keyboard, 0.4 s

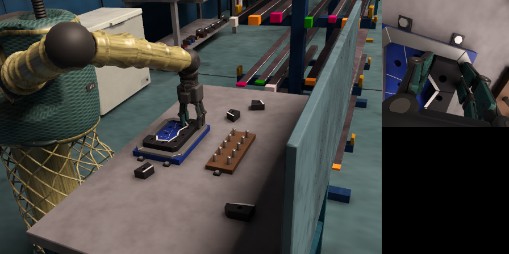R -42 636 1253, 0 100 0, 90 0 -44, 53. Base. Camera 687, -4 47 88, 100 8 0

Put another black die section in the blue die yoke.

> f2 s1 z15
